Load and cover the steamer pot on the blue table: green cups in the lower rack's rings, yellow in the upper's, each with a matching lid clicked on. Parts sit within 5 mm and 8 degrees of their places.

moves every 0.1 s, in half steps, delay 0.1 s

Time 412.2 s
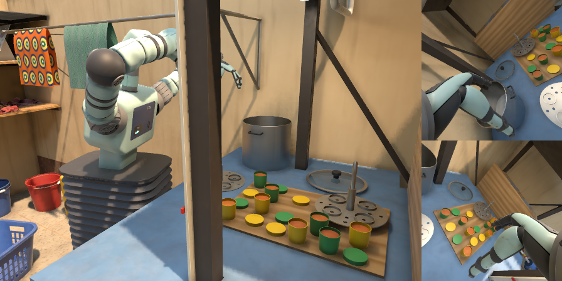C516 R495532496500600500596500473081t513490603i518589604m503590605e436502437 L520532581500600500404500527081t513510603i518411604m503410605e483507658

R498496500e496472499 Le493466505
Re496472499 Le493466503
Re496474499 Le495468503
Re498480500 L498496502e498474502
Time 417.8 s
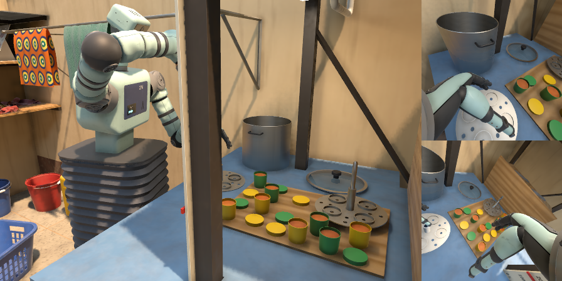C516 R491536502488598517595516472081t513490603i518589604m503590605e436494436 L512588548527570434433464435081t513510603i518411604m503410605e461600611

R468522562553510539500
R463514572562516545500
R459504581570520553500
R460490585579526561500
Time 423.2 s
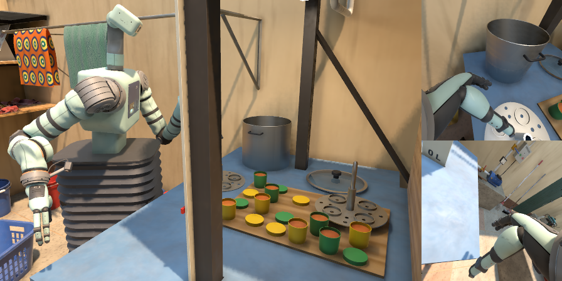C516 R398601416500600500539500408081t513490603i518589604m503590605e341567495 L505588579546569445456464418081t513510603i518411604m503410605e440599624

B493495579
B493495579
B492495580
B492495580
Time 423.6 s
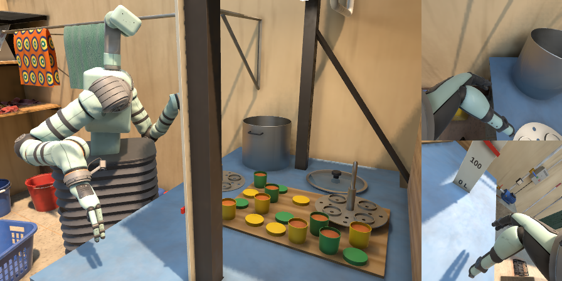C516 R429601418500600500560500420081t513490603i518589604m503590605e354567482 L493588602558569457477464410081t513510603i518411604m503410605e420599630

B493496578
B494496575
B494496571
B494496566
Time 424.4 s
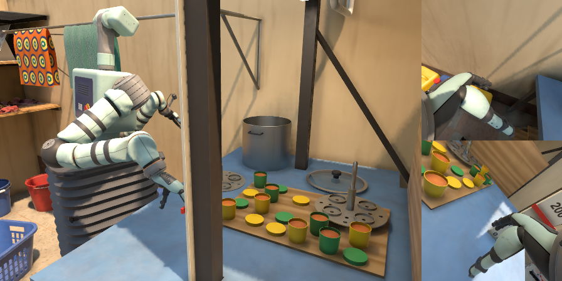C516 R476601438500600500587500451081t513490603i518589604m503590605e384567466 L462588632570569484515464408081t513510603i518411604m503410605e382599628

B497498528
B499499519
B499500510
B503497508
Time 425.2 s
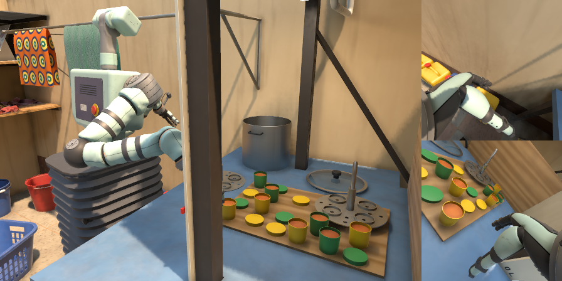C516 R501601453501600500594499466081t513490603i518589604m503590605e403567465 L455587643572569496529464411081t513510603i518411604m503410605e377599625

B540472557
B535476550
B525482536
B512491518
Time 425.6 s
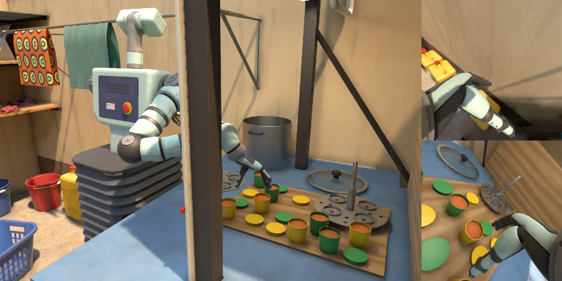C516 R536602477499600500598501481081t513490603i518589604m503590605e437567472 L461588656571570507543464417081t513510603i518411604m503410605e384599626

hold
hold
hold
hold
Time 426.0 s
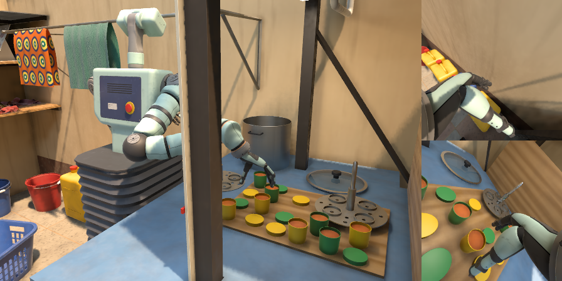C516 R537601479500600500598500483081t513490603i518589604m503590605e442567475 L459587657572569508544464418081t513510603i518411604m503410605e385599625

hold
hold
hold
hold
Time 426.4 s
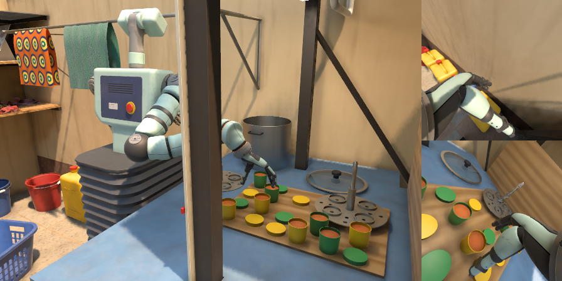C516 R539601479500600500598500483081t513490603i518589604m503590605e443567474 L460588657571570508545464418081t513510603i518411604m503410605e385599626

R513496489
R532498476
R547502465
R557504457
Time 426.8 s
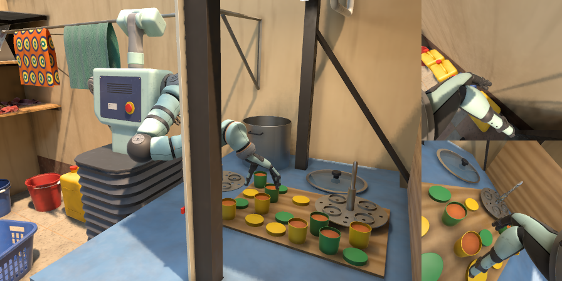C516 R543601476500600500599500483081t513490603i518589604m503590605e446566472 L460588657571569508544464418081t513510603i518411604m503410605e385599626

R559508456
R557510457e554512490
R542514468498502498500
R525514481
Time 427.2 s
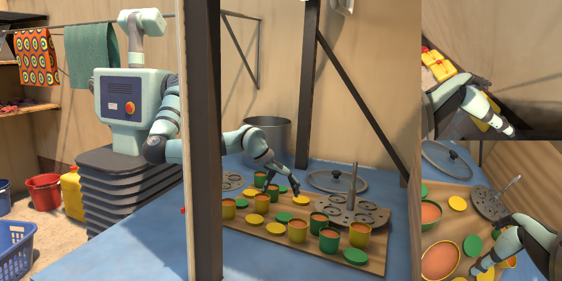C516 R556604466499600501598501483081t513490603i518589604m503590605e459567468 L460588657571569508545464418081t513510603i518411604m503410605e385599626

R510506492
R500500498
hold
hold
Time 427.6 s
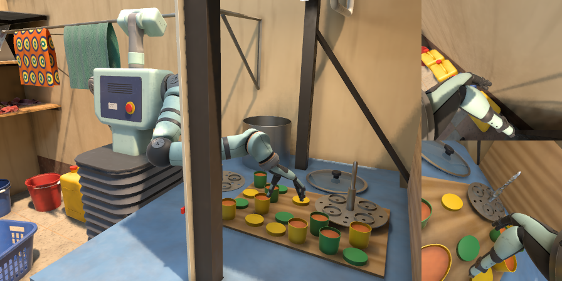C516 R558606464500600500598500482081t513490603i518589604m503590605e462569468 L460588657571570508545464418081t513510603i518411604m503410605e385599626

R500522502t500502501i500498501m500497500
R501550504t500505501i500495501m500495500
R501560504m500495500
R501560504t500503501m500499500
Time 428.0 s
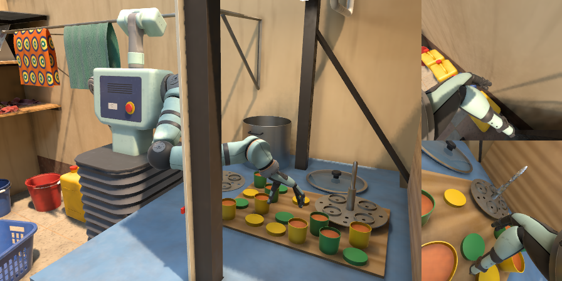C516 R558614465500600500598500482081t513493604i518586605m503586605e462572470 L460588657571570508545464418081t513510603i518411604m503410605e385599626

R500548502t500509501i500496501m500498500
R498532500500500500500t500501500i500499500m500498500
R496520499t500506501i500496501
R498512502t500497499i500501499
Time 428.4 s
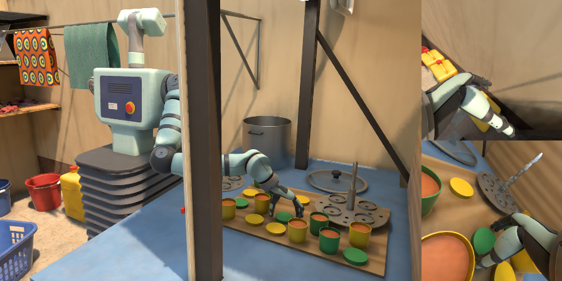C516 R559624465500600500598500482072t513498605i518582606m504584605e463577474 L460588657571570508545464418081t513510603i518411604m503410605e385599626

hold
hold
Ri500501500
hold
hold
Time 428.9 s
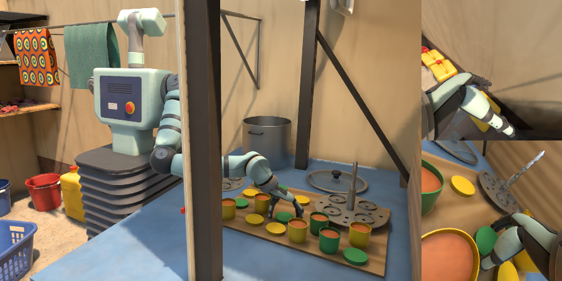C516 R558625465500600500598500482075t513496604i518583605m503583605e462578475 L460588657571569508545464418081t513510603i518411604m503410605e385599626

Rt500506500i500494500m500494500
R498496500i500495500
Rt500506500i500495500
Rt500505500i500495500m500494500
Rt500506500i500495500m500495500
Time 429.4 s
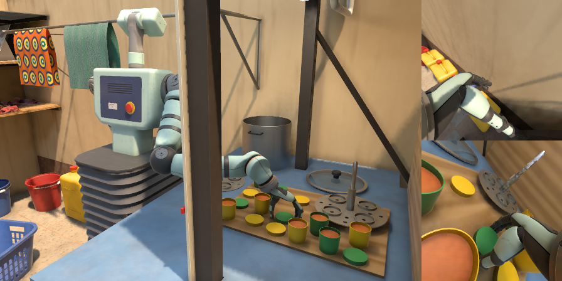C516 R558625465500600500598500482064t513502604i518578605m503578605e462578475 L460588657571570508545464418081t513510603i518411604m503410605e385599626

Rt500506500i500495500m500495500
Rt500505500i500495500m500495500
Rt499500500i501500500m500495500
R498492500t500501500i500499500m500500501
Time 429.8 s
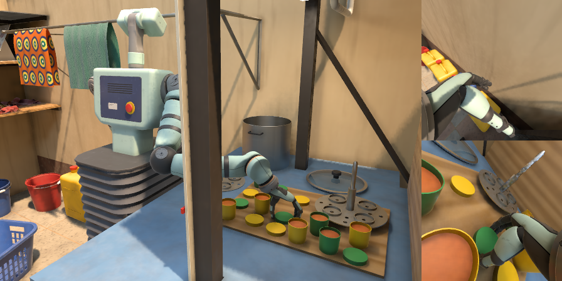C516 R558625465500600500598500482056t513505604i518574605m503573605e462578475 L460588657571570508545464418081t513510603i518411604m503410605e385599626

R500468500500506500500t500509500i500495500m500499500
R501440494500512500500t501518499i499490500m500497500e503488488
R509420479500520500500t501522498i499487500m500494499
R519410463500528500500i499486499m500493499
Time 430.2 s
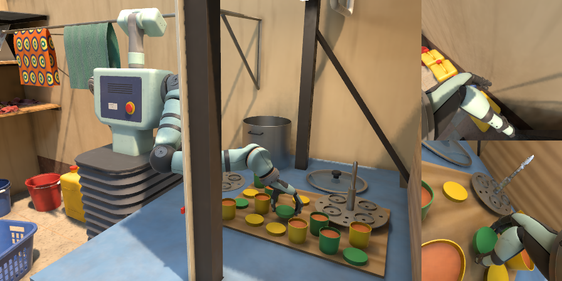C516 R559617464500600500597500476054t513507604i518574605m503573605e463576473 L460588657571570508545464418081t513510603i518411604m503410605e385599626

R531420443500534500500i500485499m500492499
R539438427500534500500
R546462414500534500500
R547482408498534500500
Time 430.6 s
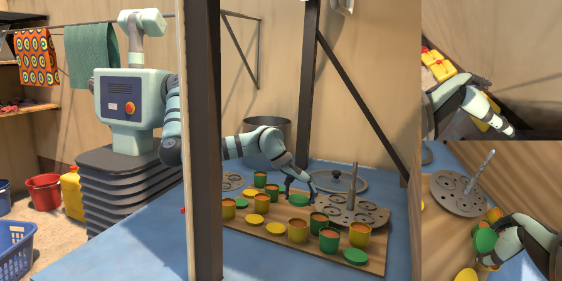C516 R566602450500600501588501453053t512507605i518573605m503573605e471568466 L460588657571569508544464418081t513510603i518411604m503410605e386599626

R548496406498534500500
R547506410498534500500
R536512430498528500500
R523514454496518499500
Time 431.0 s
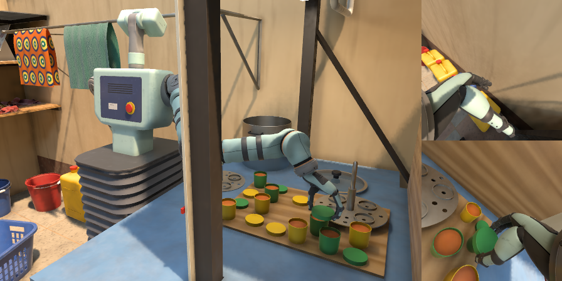C516 R577602430499600502573502432053t512507605i518573605m503573605e487564465 L460588657571570508545464418081t513510603i518411604m503410605e385599626

R509508477497508497500
R499502494
Rt502520497i499486499
hold
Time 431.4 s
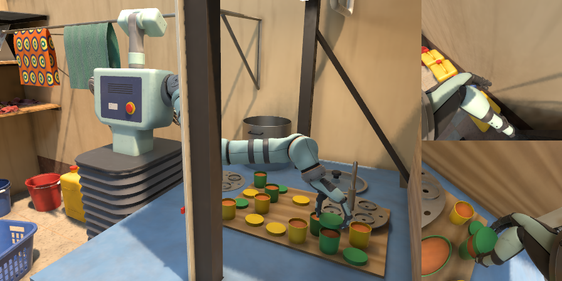C516 R579604426500600501569500428053t512507605i518573605m503573605e492564465 L460588657571569508545464418081t513510603i518411604m503410605e385599626

R498500500t503525496i499483499m501492499
R500516500t504537491i499475496m501487498
R500532502t504539489i499473495m501486497
R500534502t504541488i499471494m500485497
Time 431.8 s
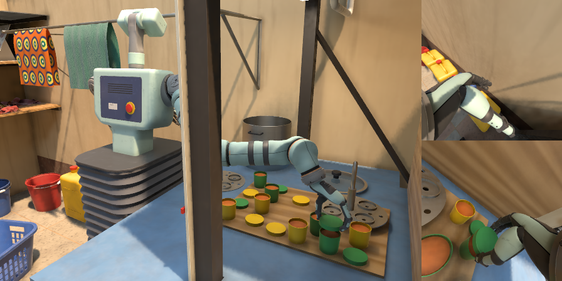C516 R579607426500600500570500428052t513508604i518573605m503572605e492564466 L460588657571570508545464418081t513510603i518411604m503410605e385599626

R498526500
R498518500
R498514502
R498512502
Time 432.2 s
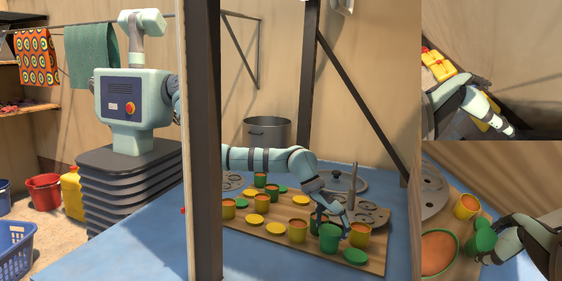C516 R580613426500600500570500428052t514508605i518573605m503572605e493567467 L460588657571570508545464418081t513510603i518411604m503410605e385599626

R498512500
R498516500
R498518500500502502500
R498518500
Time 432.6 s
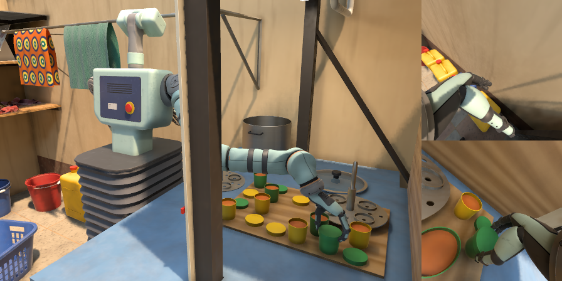C516 R579614426501600499569499428052t514508605i518573605m503572605e494568468 L460588658572569508544464418081t513510603i518411604m503410605e385599626

hold
hold
R498518500
R498520500
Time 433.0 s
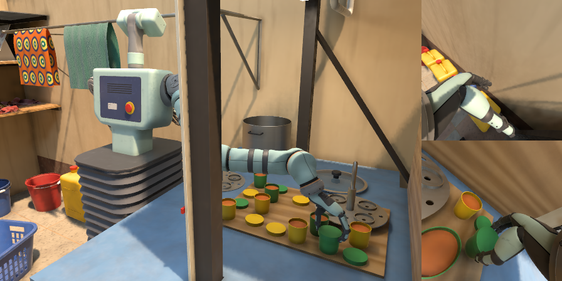C516 R579614426501600499569499428052t513508605i518573605m503572605e494568468 L460588658572569508544464418081t513510603i518411604m503410605e385599626

hold
hold
R500496500
R500468500
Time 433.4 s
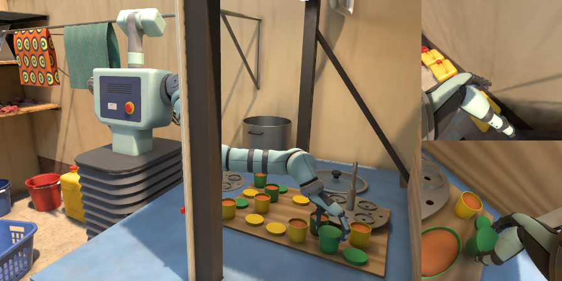C516 R579614426500600499569499428052t514508605i518573605m503572605e494568468 L460588658572569508544464418081t513510603i518411604m503410605e385599626

R508432500e507480489
R514404503500502500500
R529404509500504500500
R550418513
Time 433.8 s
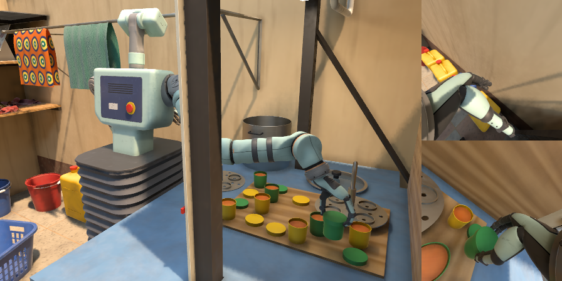C516 R582600426500600500568500427052t514508605i518573605m503572605e495564466 L460588657571570508545464418081t513510603i518411604m503410605e385599626

R571452520500502500500t502541487
R586482528500504500500
R590494537
R586494548498502498500
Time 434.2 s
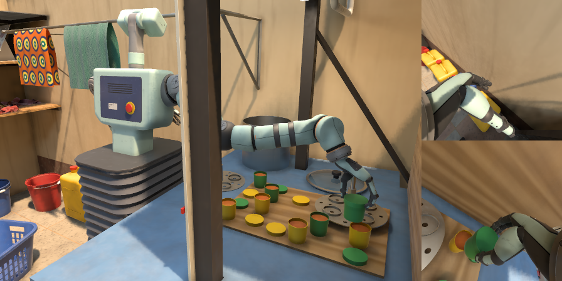C516 R599592431499600500567501425052t513508605i518573605m503572605e510556469 L460588657571570508545464418081t513510603i518411604m503410605e385599626

R577494558498504498500
R569494565
R564494572
R557494576500502500500
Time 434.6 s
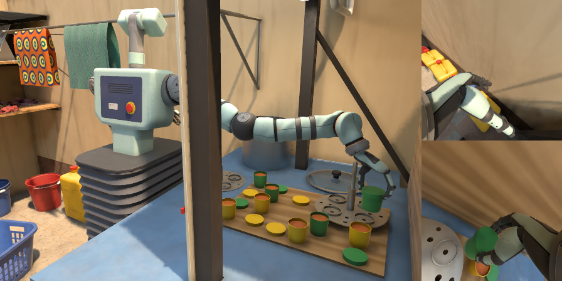C516 R616592444500600500565500424052t513508605i518573605m503572605e527552479 L460588657571570508545464418081t513510603i518411604m503410605e385599626

R547494582500504500500
R538498588500504498500
R528512586
R519526578500502498500
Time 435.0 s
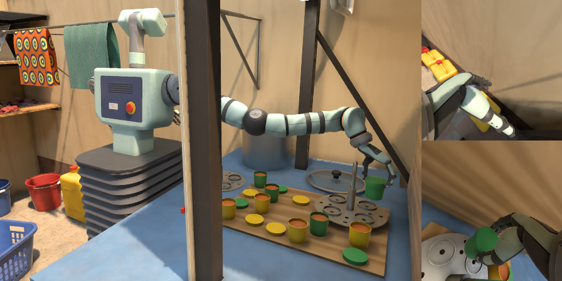C516 R627593463500600500563500422052t513508605i518573605m503572605e537551490 L460588657571570508545464418081t513510603i518411604m503410605e385599626

R510532554
R503532525
R498518508502500500500
R496504501
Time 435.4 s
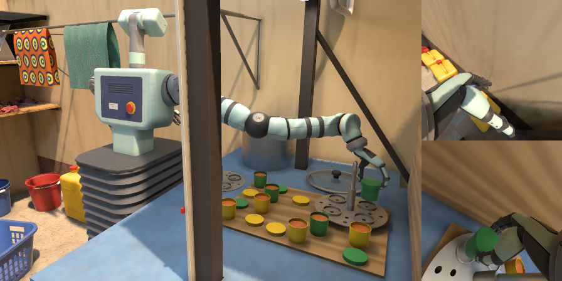C516 R629600472500600499562500422052t513508605i518573605m503572605e540556497 L460588657571570508545464418081t513510603i518411604m503410605e385599626

Rt505541487
hold
hold
hold
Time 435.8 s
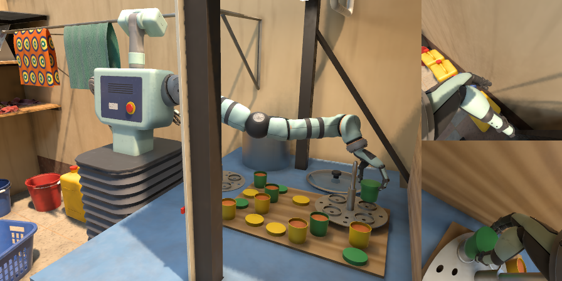C516 R629601473500600500562500422052t514508605i518573605m503572605e540556497 L460588657571570508545464418081t513510603i518411604m503410605e385599626

R496494499
R494494499
hold
hold
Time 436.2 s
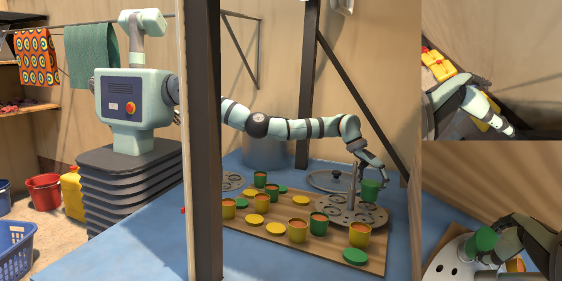C516 R629600472500600500562500422052t514508605i518573605m503572605e540556497 L460588657571570508545464418081t513510603i518411604m503410605e385599626

hold
R496510499
R496524499
R496526499
R496520499
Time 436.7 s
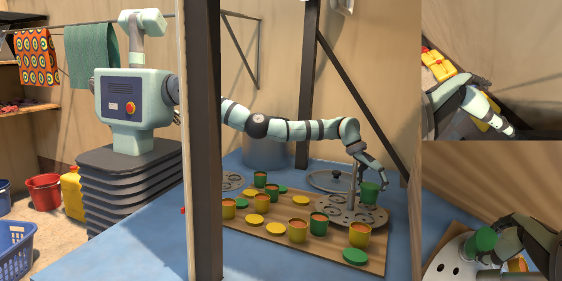C516 R629604472500600500562500422052t514508605i518573605m503572605e540557498 L460588657571570508545464418081t513510603i518411604m503410605e385599626

R496512499
R496506499
hold
R496500499
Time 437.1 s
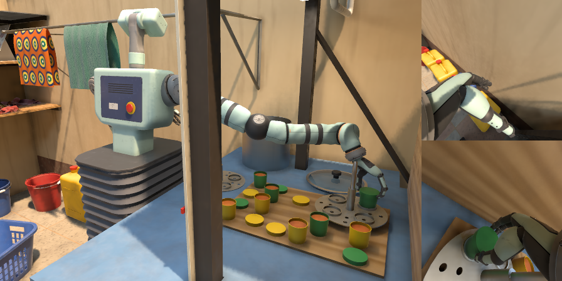C516 R629608472500600500562500422052t514508605i518573605m503572605e540557499 L460588657571570508545464418081t513510603i518411604m503410605e385599626

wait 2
Rt501522497i500485499m501492499
R498498500t500501500i500499500m500499500
R498496500t500499500i500501500m500501500
Rt500499500i500502500m500502500
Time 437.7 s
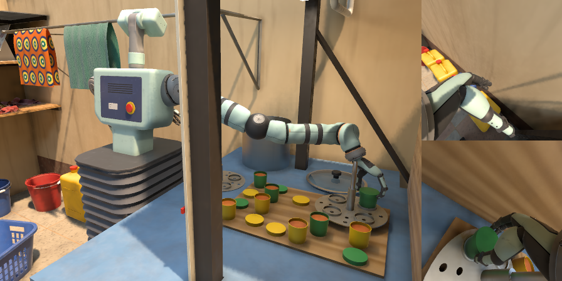C516 R629608472500600500562500422054t514506605i518573605m503572605e540557499 L460588657571570508545464418081t513510603i518411604m503410605e385599626

R496494499t500499500i500502500m500502500
R496490501t500499500i500503500m500503500
R494468501500498500500t500491499i500508500m500508500
R488444506500492500500t499488499i500510500m500513500
